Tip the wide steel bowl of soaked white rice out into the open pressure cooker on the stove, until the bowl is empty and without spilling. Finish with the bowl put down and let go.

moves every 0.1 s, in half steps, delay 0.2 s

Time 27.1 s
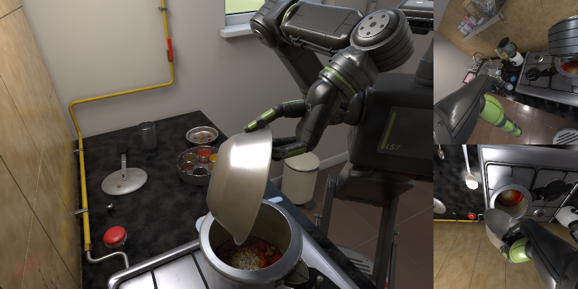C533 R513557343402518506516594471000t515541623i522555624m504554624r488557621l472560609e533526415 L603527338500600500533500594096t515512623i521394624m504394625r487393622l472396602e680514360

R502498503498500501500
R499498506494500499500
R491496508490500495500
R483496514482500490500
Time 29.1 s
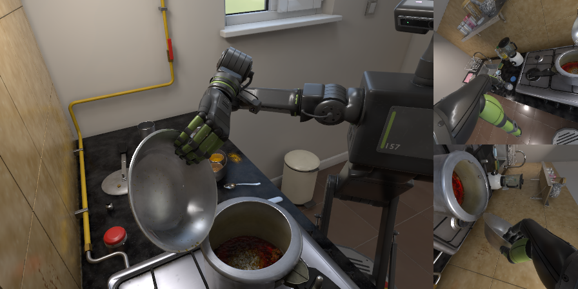C533 R481577357428563471529489405000t515542623i522556625m504554624r488557621l472561609e506586454 L603527338499600500533500594096t515512623i521394624m504394625r487393622l472396602e680514360

R473544543460528478500e543620515
R476550551463530479500t501526487i498484493m501494497r500497499e553618511
R478554557464530481500e565618505
R476560566465532480500e581628481
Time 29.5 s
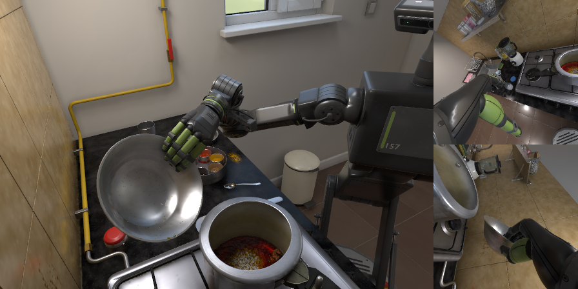C533 R474588366433565465506458410000t516542623i522556625m504554624r488557621l472561609e512614457 L603526338500600500533500594096t515512623i521394624m504394625r487393622l472396602e680514360

R477564572464532478500e597636444
R482572576465532480500e613632413
R488580577468532480500e620608413
R495588577470530479500
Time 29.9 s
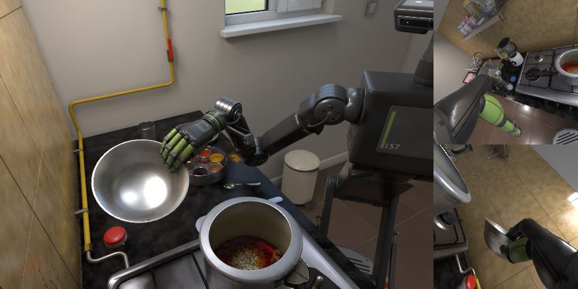C533 R469603381435567463477437426000t516543623i520557625m505553624r488556621l472561609e529642452 L603526339500600500533500594096t515512623i521394624m504394625r487393622l472396602e680514360

R500592574474528481500t500524488i500482492m500495497l501498500
R501500502500500500500t503524488i500483493m500496498r500498499
hold
hold
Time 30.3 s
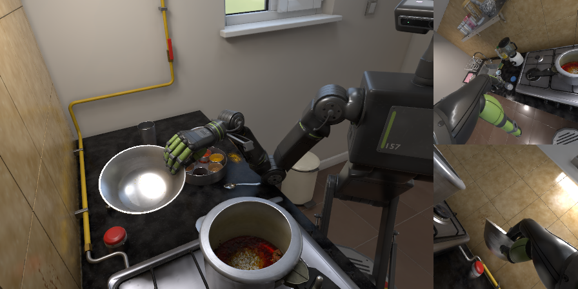C533 R467611389435567463465431437000t516543622i520557625m505553624r488556621l472560609e544655442 L604527338499600500533500594096t515512623i521394624m504394625r487393622l472396602e680514360

hold
Rl500497499
R503492501
R503486501
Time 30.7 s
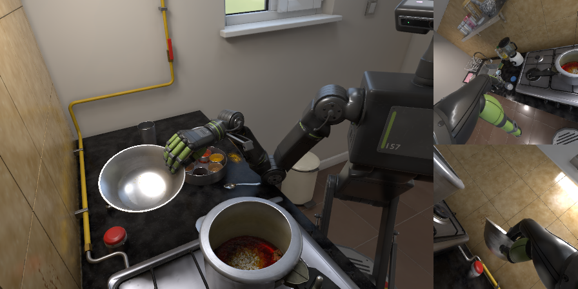C533 R467610389435567463464431437000t517543622i520557625m505553624r488555621l473560610e544655442 L604527338499600500533500594096t515512623i521394624m504394625r487393622l472396602e680514360

R501478502
R503480501
hold
hold
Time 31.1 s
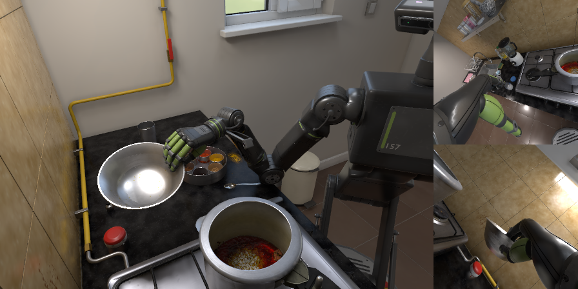C533 R467608389435567463464431437000t517543623i520558625m505553624r488555621l472559609e543654441 L603526338500600500533500594096t515512623i521394624m504394625r487393622l472396602e680514360

Rt501524488l500499500
hold
hold
hold
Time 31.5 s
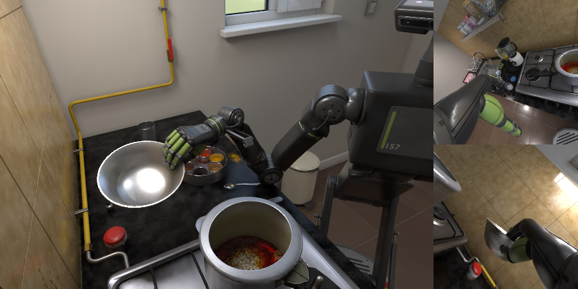C533 R467607389435567463464431437000t517543623i520557625m505553624r488555621l472559609e542654441 L603526338499600500533500594096t515512623i521394624m504394625r487393622l472396602e680514360

hold
hold
Re497492533
Re496484560
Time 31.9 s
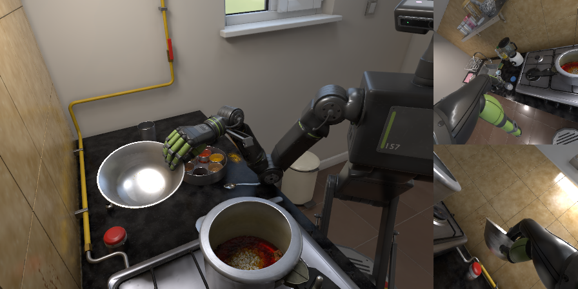C533 R467607389435567463464431437000t517543623i520557625m505553624r488555621l472559609e542654441 L603526338500600500533500594096t515512623i521394624m504394625r487393622l472396602e680514360

Re495480565
R504498502e495476563
Re497472562
Re497476547
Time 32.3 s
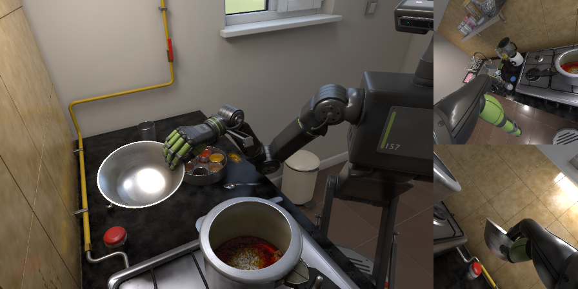C533 R467607389435567463464431437000t517543623i520557625m505553624r488555621l472559609e541651451 L603526338499600500533500594096t515512623i521394624m504394625r487393622l472396602e680514360

Rt500524488i500482493r500499500l500498499
hold
R502496499
hold
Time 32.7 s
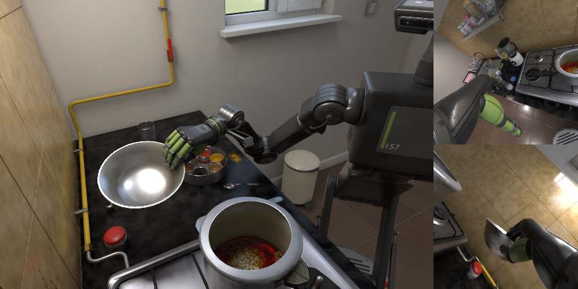C533 R467607389435567463464431437000t517543623i521558626m505553624r488555621l472559609e540647461 L603526339499600500533500594096t515512623i521394624m504394625r487393622l472396602e680515360

hold
R504504502503500501500
R503512505507500503500e510508493
R501528513509500503500e523524480
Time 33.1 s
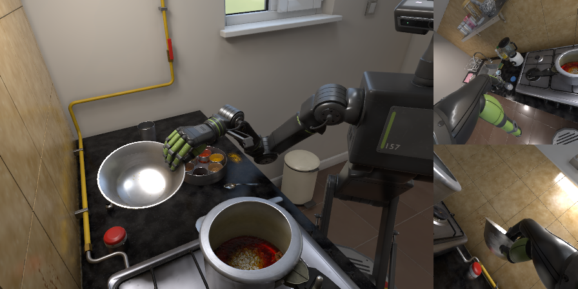C533 R467607389435567463465431437000t517543623i522557626m505553624r488556621l472560609e540647461 L603526338499600500533500594096t515512623i521394624m504394625r487393622l472396602e680514360

R501542521509500503500e539538468
R503558531504504500500t499524488i498482492r500497499l500498500e562548455
R505566537495510496500e576546467
R509572540485514491500e585538481
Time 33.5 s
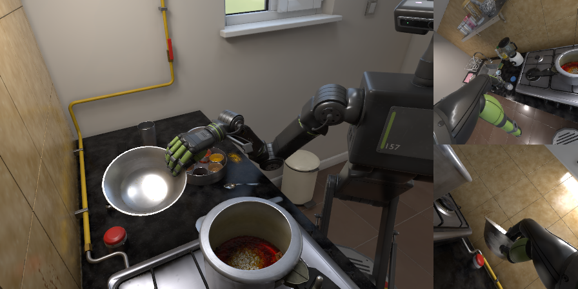C533 R467616393434568468465435433000t517543623i522557626m505553624r488556621l472560609e545652457 L603526338500600500533500594096t515512623i521394624m504394625r487393622l472396602e680515360

R509570540478514488500e584530486
R507572536474516486500e582524483
R505574533475516487500 L503498501
R506572527479512490500
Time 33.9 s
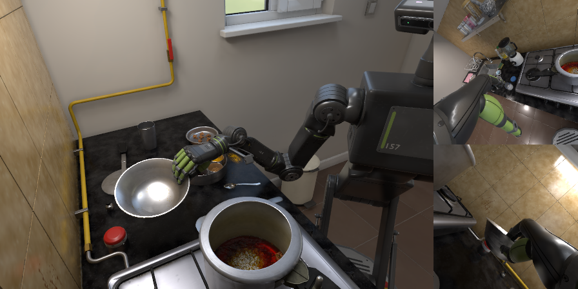C533 R468632402437569466453431445000t516543622i519557625m505553624r488555621l472559609e563660452 L603526338499600500533500594096t515512623i521394624m504394625r487393622l472396602e680514360

R506568520483510492500e554504499
R505562516e539496520
R504552509497502499500e526492529
R502540506498500501500e516494521
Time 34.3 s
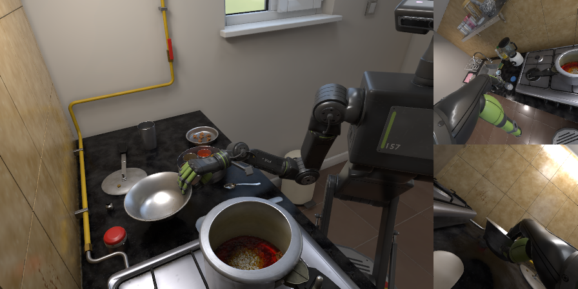C533 R469649408439569462443428460000t516543622i519557625m505553624r488555621l472559609e578663449 L603526338499600500533500594096t515512623i521394624m504394625r487393622l472396602e680514360

R502530503
R503520501
R503510501
R503504501
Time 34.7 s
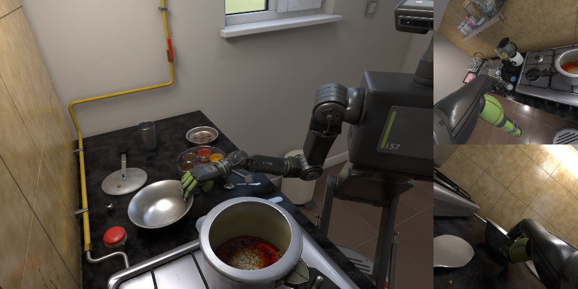C533 R470658409439569461443428461000t516543622i519557625m505553624r488555621l472559609e582662453 L603526339500600500533501594096t515512623i521394624m504394625r487393622l472396602e680514360

hold
hold
hold
hold
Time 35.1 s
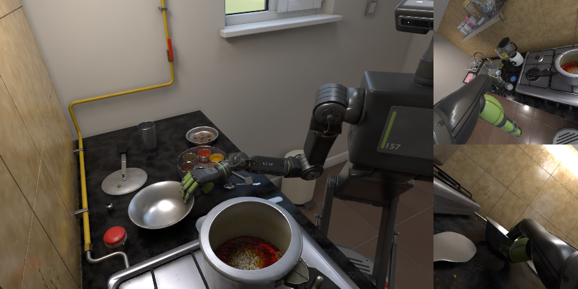C533 R470659409438569461443427461000t516543622i519557625m505553624r488555621l472559609e583662454 L603526339499600500533501594096t515512623i521394624m504394625r487393622l472396602e680514360

R502496499
R501496497
hold
R501498497
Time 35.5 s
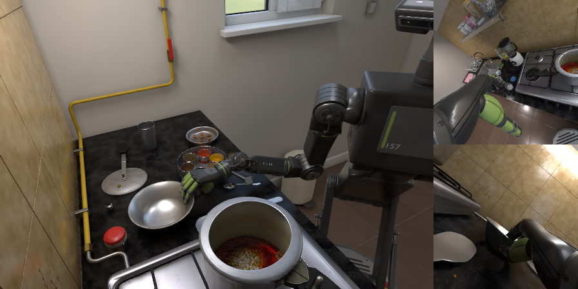C533 R470659409439569461443427461000t516543622i519557625m505553624r488555621l472559609e583662454 L603526339499600500533501594096t515512623i521394624m504394625r487393622l472396602e680514360

hold
hold
hold
hold
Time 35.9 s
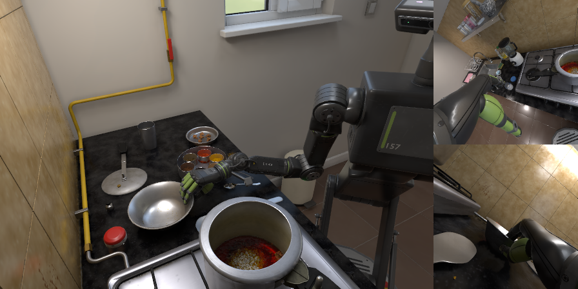C533 R469659409439569461443427461000t516543622i519557625m505553624r488555621l472559609e582662454 L603526339499600500533501594096t515512623i521394624m504394625r487393622l472396602e680514360

hold
Rt499520491i501484494
Rt499509497i501493498m500498499r500499500
Rt500499500i500501500m500501500r500501500l500501500
